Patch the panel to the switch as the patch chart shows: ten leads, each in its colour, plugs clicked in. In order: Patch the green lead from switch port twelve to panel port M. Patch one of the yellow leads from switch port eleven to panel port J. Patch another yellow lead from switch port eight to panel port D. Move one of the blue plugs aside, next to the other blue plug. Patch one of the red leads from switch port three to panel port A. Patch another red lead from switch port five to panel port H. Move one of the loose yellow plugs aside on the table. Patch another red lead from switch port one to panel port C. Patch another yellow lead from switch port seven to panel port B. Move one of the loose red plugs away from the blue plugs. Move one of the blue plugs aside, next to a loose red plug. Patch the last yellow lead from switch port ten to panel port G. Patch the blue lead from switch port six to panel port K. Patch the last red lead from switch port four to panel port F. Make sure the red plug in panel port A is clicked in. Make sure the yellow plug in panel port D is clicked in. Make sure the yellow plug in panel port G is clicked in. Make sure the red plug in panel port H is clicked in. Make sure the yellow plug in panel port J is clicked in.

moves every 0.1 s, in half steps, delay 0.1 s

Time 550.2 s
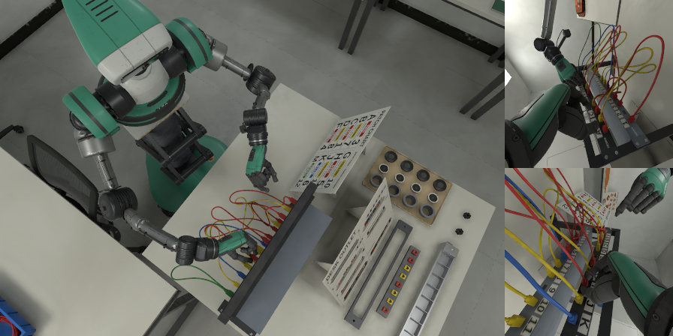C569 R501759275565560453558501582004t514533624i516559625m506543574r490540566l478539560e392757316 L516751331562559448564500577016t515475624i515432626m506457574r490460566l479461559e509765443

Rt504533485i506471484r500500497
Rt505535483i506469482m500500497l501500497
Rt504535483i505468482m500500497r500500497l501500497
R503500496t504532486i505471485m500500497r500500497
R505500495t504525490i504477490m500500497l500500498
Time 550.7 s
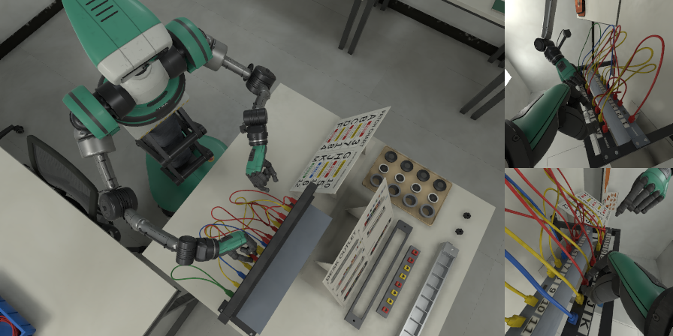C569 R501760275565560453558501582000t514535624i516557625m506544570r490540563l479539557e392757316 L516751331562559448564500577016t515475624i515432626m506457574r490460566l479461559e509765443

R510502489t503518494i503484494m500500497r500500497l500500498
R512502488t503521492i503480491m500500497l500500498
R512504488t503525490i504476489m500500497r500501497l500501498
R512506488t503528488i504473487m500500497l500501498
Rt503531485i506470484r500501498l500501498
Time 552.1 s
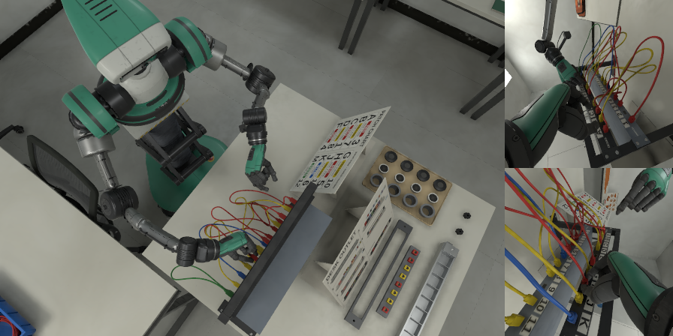C569 R502759275565560454557501582001t516536624i516558625m507545563r490543556l478541551e393756317 L515750331562559448564500577016t515475624i515432626m506457574r490460566l479461559e509765443

R502500498t500499500i500501500
R502500498i500501500
Rt500499500i500502500
R502500498t501499500i500502500
R502498498t501498500i500503500 L498500498
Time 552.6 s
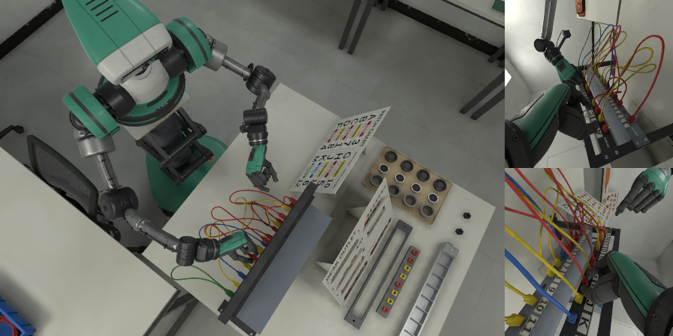C569 R501759275565560453558501582004t516533624i516559625m507545563r490543556l478541551e393757316 L516751331562559448564500577016t515475624i515432626m506457574r490460566l479461559e509765443

R502490500t501496500i500505500 L494500489
R498482498i499505500 L487500480
R489476490i499505500e495482491 L480500472
R480474476t499499500i499501500m500500502r500499502l500499503 L479500470
R472482471t499500500m500499507r500498506 L482498477
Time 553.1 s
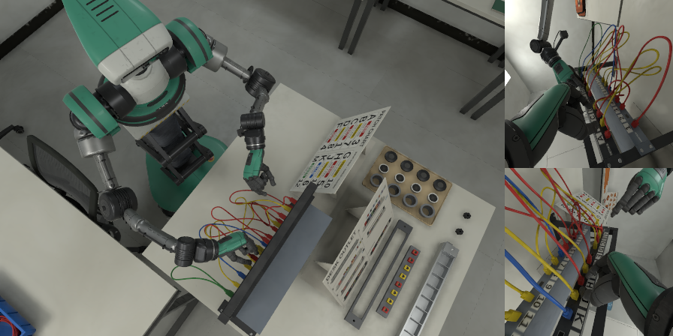C569 R500756274565560453558501582011t516529624i515565625m507545563r490543556l478541551e392755316 L513751327562559448564500577016t515475624i515432626m506457574r490460566l479461559e509765439

R474494471m500500506r500498504l501498506 L492500489
R485500483m500500503r500497504 L496500497
Rm500498504r500499505l500500503 L500500500
Rm500498504l500500502
Rm499500505l500500502
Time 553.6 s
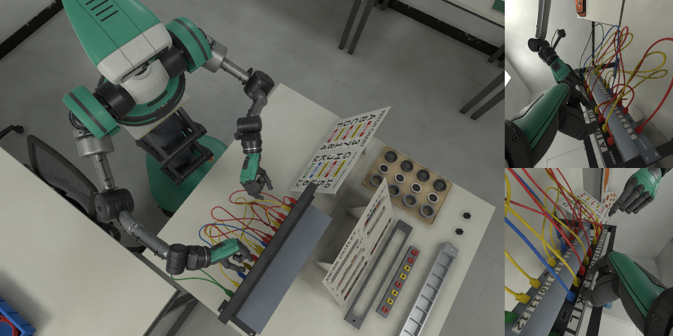C569 R496754269565560453558501582010t516529624i515565625m507543570r490540563l478540557e390753315 L511751324562559448564500577016t515475624i515432626m506457574r490460566l479461559e508765436

Rm500500502r500500502
Rm500501501
Rt499500500m500501501
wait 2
R500504498
R500510498
R502518498
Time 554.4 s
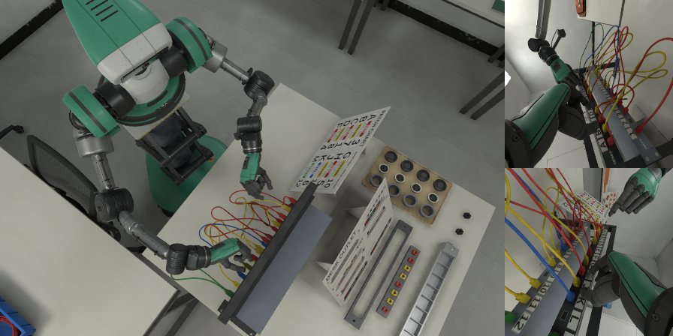C569 R496755269565560453558501582010t515529624i515565625m506544574r490540566l478539559e390753315 L511751324562559448564500577016t515475624i515432626m506457574r490460566l479461559e508765436

R502522500
R502520498
R500516500
hold
Rt501499501
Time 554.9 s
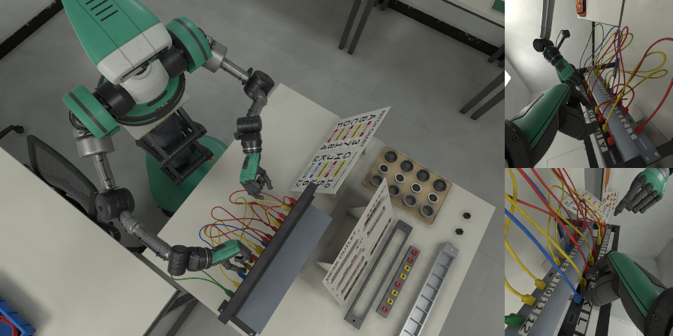C569 R497758269565560453558501581008t514530624i515563625m506544574r490540566l478539559e390755315 L511751324562559448564500577016t515475624i515432626m506457574r490460566l479461559e508765436

Rt502499501
Rt501503501i500497501
Rt501505500
Rt501505500i500496500
Rt501501500i501494500
Rt501507498i501492498
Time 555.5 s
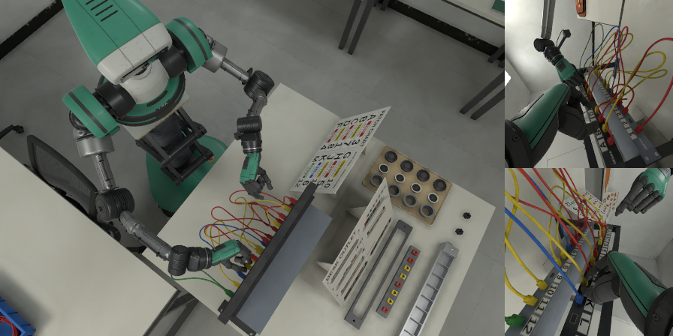C569 R497759269565560453558501581004t514533625i515560626m506544574r490540566l478539559e390755315 L511751324562559448564500577016t515475624i515432626m506457574r490460566l479461559e508765436

Rt503521492i504480491m500500497r500501498l501500498
Rt505534484i506470483r500500497
Rt504529487i505474487m500500497l501500497
R500500500t504529487i504474487m500500497r500500497
R502500498t504527488i504475488m500500497r500500497l500500498
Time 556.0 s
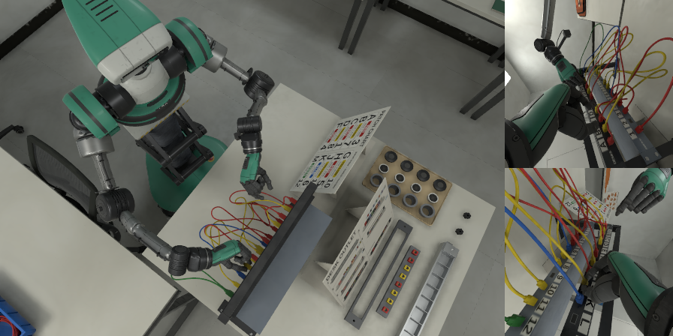C569 R497759268565560453558501582001t514535624i516557625m506544571r491540564l479539557e390755315 L511751324562559448564500577016t515475624i515432626m506457574r490460566l479461559e508765436

R505500495t503519493i503482493m500500497l500500498
R510502491t503518493i503483493m500500497r500500497l500500498
R510502489t503521492i503479491m500500497l500501498
R510504487t503525490i504476489m500500497r499500497l500501498
R510506487t502528488i503472486m500500497r499501498l500501498
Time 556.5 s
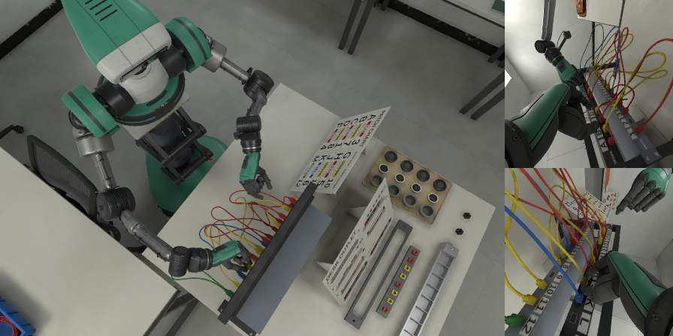C569 R497759268565560453558501582001t516535624i518558625m506544567r491540560l479540554e392754315 L511750325562559448564500577016t515475624i515432626m506457574r490460566l479461559e508765436

Rt502531486i503469484m500500497r500501498l500501498
Rt504534483i506467481m500501498
Rr500501499l500501499
hold
Rr499501499
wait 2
R507504493r500502499
R503502496t502526489i504474488r500501500
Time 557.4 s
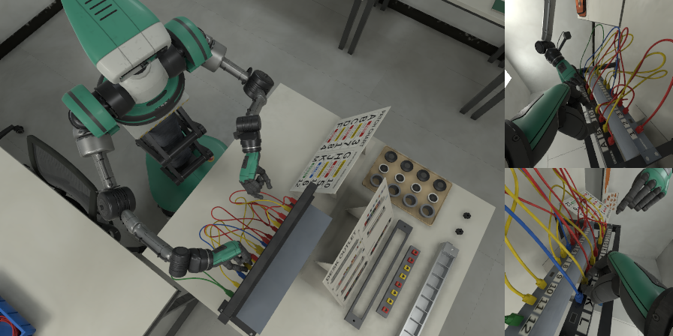C569 R497759268565560454557501582001t516536624i517558625m506545563r490542556l478542551e392754315 L511750325562558448564500577016t515475624i515432626m506457574r490460566l479461559e508765436

R502500498t501509497i501491497
R500500498t500499500i500501500r500499500
Rr500499500
Rt500499500i500502500
Rt501498500i500502500
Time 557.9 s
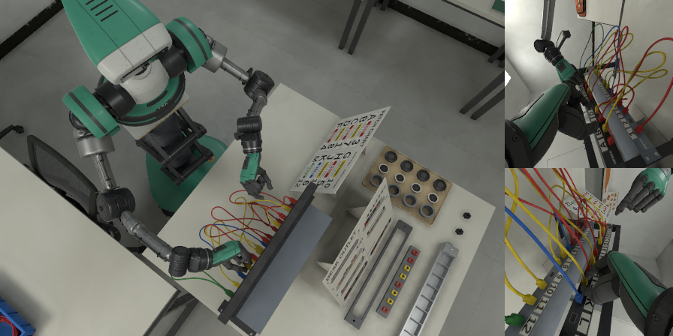C569 R497759268565560453558501582004t515534624i516560625m506545563r490542556l478542551e391755315 L511751324562559448564500577016t515475624i515432626m506457574r490460566l479461559e508765436

R502500498t500497500i499503500 Lt500502500i500497500
R502494500 L499498506500498500500t500508500i500492500
R500486500t500496500i499505500 L496494513500496500500t500511500i500489500
R495472503t500489500i499511500m500498503r500499504l501498502 L491486527500492500500
R487462508t500486500i500514500m500499503l500499503 L489478541500490502500
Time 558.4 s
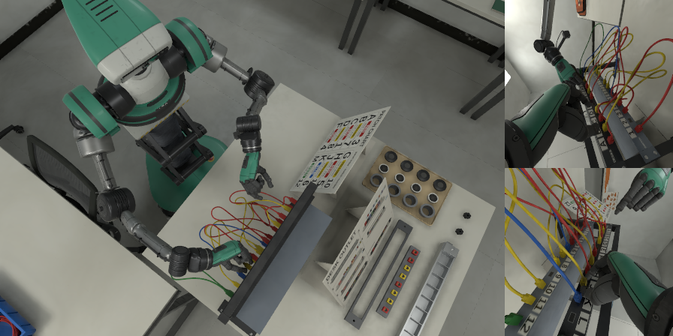C569 R497758268565560453558501582008t515531624i516562625m506545563r490542556l478542551e391754315 L511750325563559449563500577026t515481624i515425626m506457574r490460566l479461559e508765437

R472456512500500500500t500484500i500515500m500499507r500499507l500498506 L489468557500490502500t500502500
R457456513i500510500m500499507l500500504 L494462570502492502500
R440462506m500500506r500500504l500500502 L503464578504494503500
R427468500502498500500m500500504r500500502l500500502 L511470579
R412472492r500500502 L517482572
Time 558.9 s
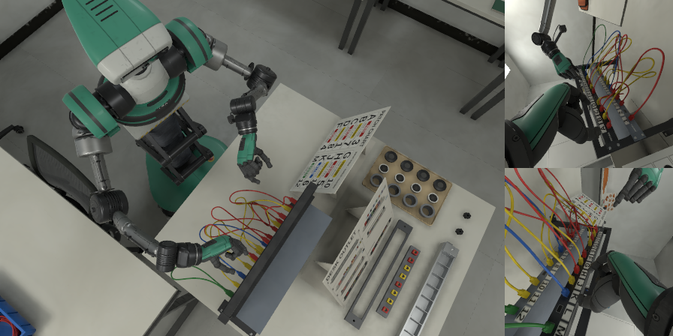C569 R489748270565560453558501582033t515514624i515580625m506543572r490540564l478540557e385753313 L510743340565560454558500582033t515486624i515420626m506457574r490460566l479461559e510763444

R403472486m500500502 L517492559500500498500
R395476483l501500501e422498491 L511498542
R395480483 L508500526498500498500
R406484482500502500500 L504500511
R422488483l500499501
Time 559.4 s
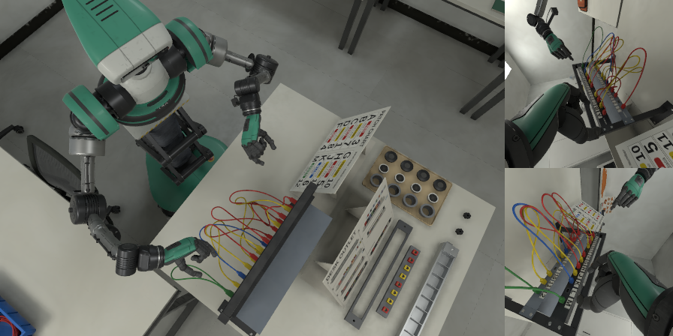C569 R465742268565560454557501582034t515513624i515580625m506543574r490540566l479540559e367754311 L513741353566559453558500582033t515487624i515420626m506457574r490460566l479461559e512763456

R445494487 L500500500
R465498492500500500500
R484500497
R494498499
hold
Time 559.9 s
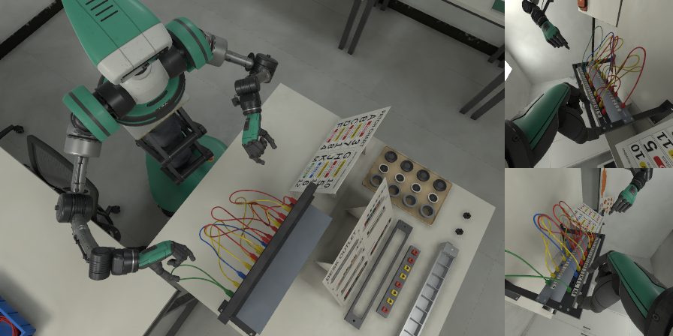C569 R453740265565560453558501581034t515513624i515580625m506543574r490540566l478539560e358754312 L513741353566559453557500582033t515487624i515420626m506457574r490460566l479461559e512763457

hold
hold
hold
hold
hold
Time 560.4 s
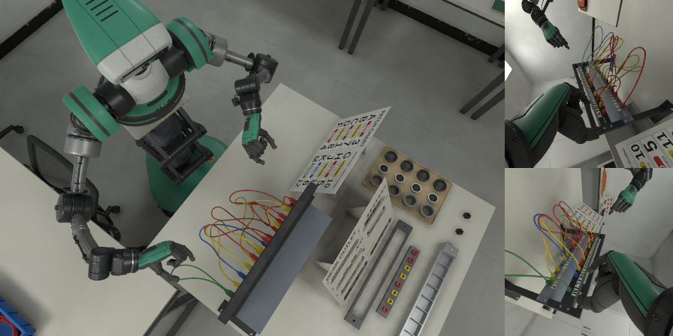C569 R453740265565560453558501581034t515513624i515580625m506543574r490540566l478539560e358754312 L513741353566559454557500582033t515487624i515420626m506457574r490460566l479461559e512763457

hold
hold
hold
hold
hold
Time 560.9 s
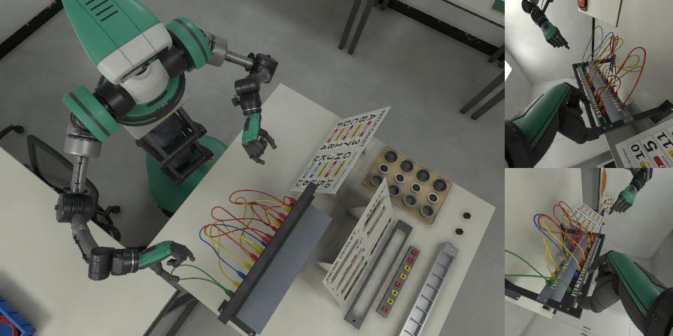C569 R453740265565560453558501581034t515513624i515580625m506543574r490540566l478539560e358754312 L513741353566559454557500582033t515487624i515420626m506457574r490460566l479461559e512763457

done
